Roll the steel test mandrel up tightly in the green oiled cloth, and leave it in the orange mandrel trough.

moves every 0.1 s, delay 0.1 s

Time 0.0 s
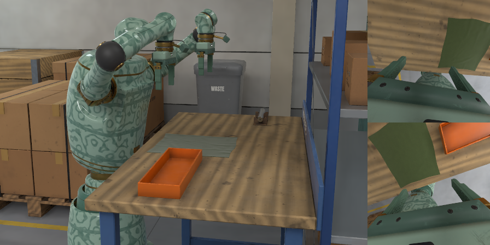C513 R485563676500600500467500406110e446530620 L525560746500600501466501406110e524524816

hold
R499498500 L499498500
R499493501e498494501 L498493501e497493501
R498487501e497488502 L498487501e494486501
R497482501e495483503 L498481501500500499500e493480501
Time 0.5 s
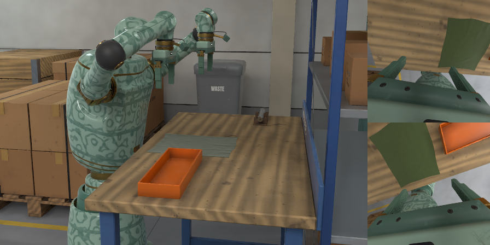C513 R485560677500600500467500406110e445527620 L525557746500600501466501406110e523521816

R498478500500500499500e494479504 L498477501e492477501
R499473500e493475505 L499473500e490474500
R499474500e494475505 L499475500e491475500
R499476500e494476505 L499476500e492476500
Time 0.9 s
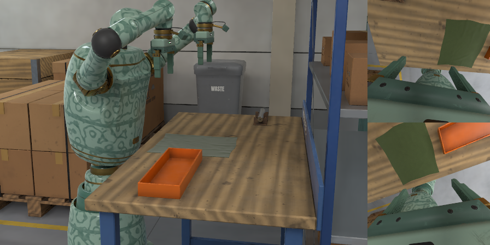C513 R485549677500600500467500406110e442517622 L524546746500600501466501406110e519510816

R500478500e494476504 L500478501e492477501
R500479500e495477504 L500478501e492477501
R500478500e495477504 L500478500e493477500
R499478500e495476504 L500478500e493477500
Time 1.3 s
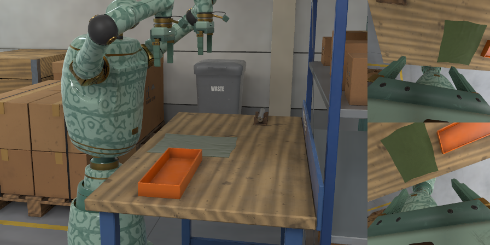C513 R485541677500600500467500406110e440510623 L524538746500600501466501406110e516503816

R499478500e495476504 L500478500e493477500
R500478500e496477504 L499478500e493477500
R500478500e496477504 L500478500e494478500
R500479500e496477504 L500479500e494478500
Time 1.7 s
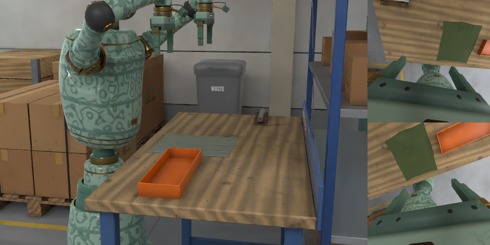C513 R485530677500600500467500406110e438497625 L524527746500600501466501406110e513490816

R500480500e496478504 L500480500e495478500
R500479500e497478504 L500479500e495478500
R500478500e497477504 L500478500e494477500
R499478500e497477504 L500479500e495478500
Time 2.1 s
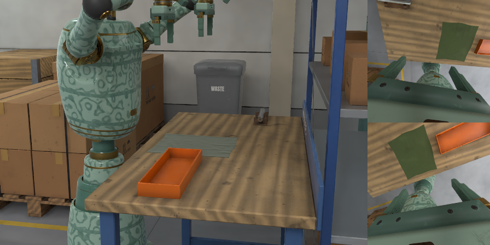C513 R485521677500600500467500406110e436488627 L524518746500600501466501406110e511481815

R500479500e497477504 L500479500e495478499
R500482500e498478503 L501482500e496479500
R500486500e498481502 L501486500e498481501
R500491500500500500500e499488501 L500492500e499488500
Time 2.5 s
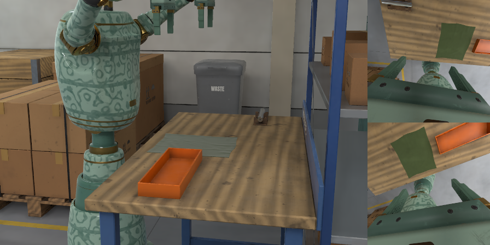C513 R485514677500600500467500406110e435479628 L525511746500600501466501406110e509472815

R500497500 L500497500
hold
hold
hold
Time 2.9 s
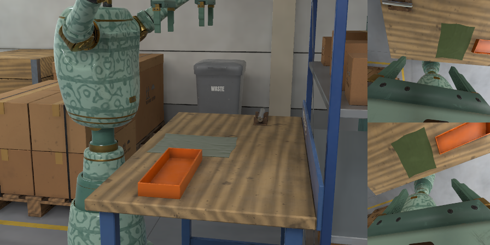C513 R486513676500600500467500406110e435478628 L525511746500600501466501406110e509471815

hold
R499499500 B500499501
B500492504
B500480510
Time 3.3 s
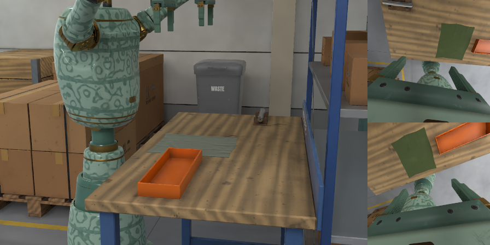C513 R486513676500600500467500406110e435478627 L525510746500600501467501406110e508471814

B501468517
R498500495500500500500 B501460522
R499500497 B501455524
B501453525
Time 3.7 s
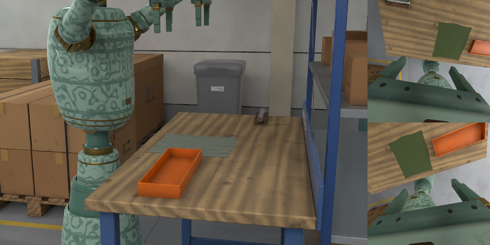C513 R485513666500600500472500404110e436478617 L520510738500600501472501404110e502471808

B501455524
B501461521
B501470516
B501481510
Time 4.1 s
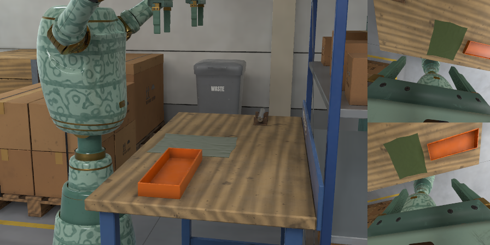C513 R484513653500600500479500402110e441478599 L515510727500600501479501402110e491471794

hold
hold
hold
hold
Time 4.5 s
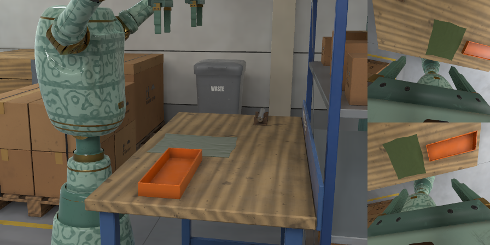C513 R485513652500600500479500402110e441478597 L515510727500600501479501402110e490471793

hold
hold
hold
hold
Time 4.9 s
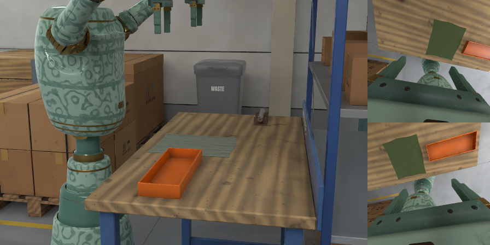C513 R485513652500600500479500402110e441478597 L515510726500600501479501402110e490471793

hold
hold
L495504490495499505500
R499501502501500501500 L490509480488498512497
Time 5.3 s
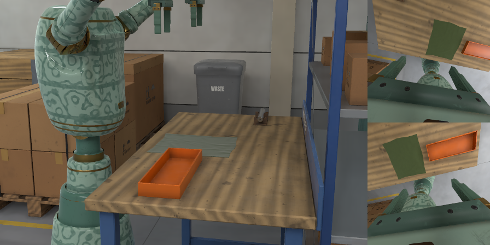C513 R485513652500600500479500402110e441478597 L514511725498600498480498402110e491472793

R496506511506501504500 L486510470481496519500
R492512523513502508494 L484508463477493524500
R485515536521504513500 L485502460475491526500
R480514544527507517497 L489495462475489527497
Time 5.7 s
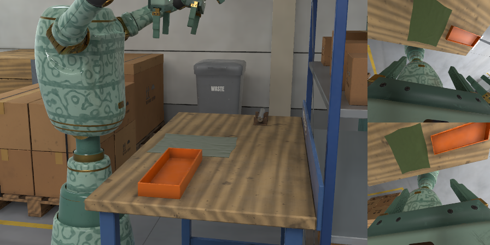C513 R482517659492599513477511403104e443481597 L509514712472592472491469405107e497482793

R478507546529510520500 L494488467476487528500
R480499545528511522496 L500483471477485528500
R483491542527513523500 L507479474478484528500
R486485538526514524497e503533494 L513476478479483528500
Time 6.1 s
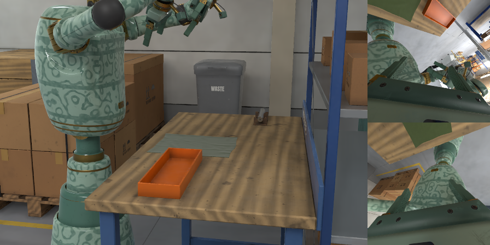C513 R474519677469580552457537418097e450497594 L507509699450561438526443422104e503499793

R490480532524515525500e500528495 L521475483481482529500e502532506
R495476528523515526497e499527496 L527475487482481529496e500530507
R501473524521515527500e498526496 L534476492483480529500e499528507
R505473519520515528497e497525496 L541479497484480530500
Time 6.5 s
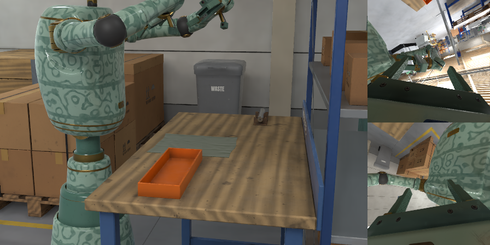C513 R471509691461540583424536447091e451512592 L518497691455515412572448454100e504516796

R511473515519516529500e495522496 L547482501485480530500
R516473511517516530497 L551485505486480530500
R520475507516515530500 L554490511487480530500
R523478504515515530500 L557497516487479530496
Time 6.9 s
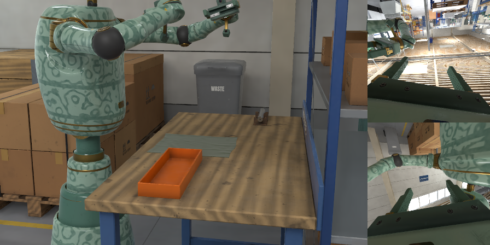C513 R476499696470507595406513469085e449518591 L537491692478486403595475482100e503523797

R528482500514515531500 L560503520488479530500
R531486497514515532495 L561509523489479531500
R533492494513514532500 L561516527490479531500
R535497492512514532500e492508496 L559523532490479531500
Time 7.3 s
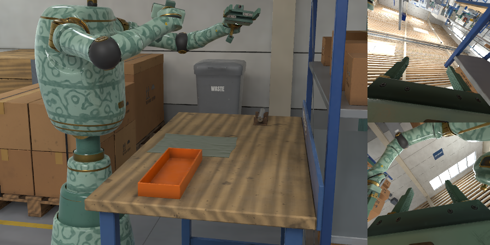C513 R490492695497477597406467489080e446527589 L565495702522469407596525515096e501532800

R537503490511514532500e492507496 L557530536491479531500
R537509489510513532495 L554537538492479531497
R536515487509513533500 L550543541492478531500
R535520485508513533500 L544547543493478530500
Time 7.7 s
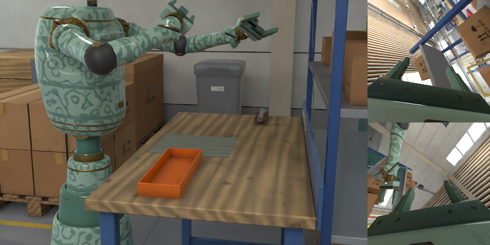C513 R506495691529469591431427497075e443529588 L588510717560478423567566534093e499534804

R532526484508514533500 L537552545494479530500
R530532484507514533495 L531555545495479530497
R526539484506513533500 L524558546496479529500
R523543483505513533500 L517560547497479528500e499484508
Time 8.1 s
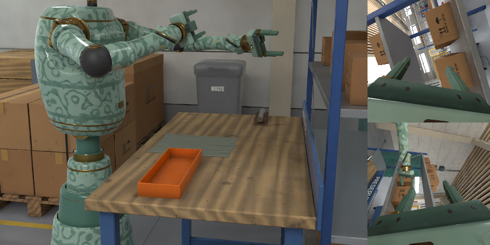C513 R519509684558482580474404498070e440530587 L602533736584505446521588541090e497529809

R518548482504513534500 L509562547498480528500e500486506
R512552482503514534495 L502562547499480529500
R506556481502514534500 L495561546500480529500
R500559481501514534500 L487560546500480528497
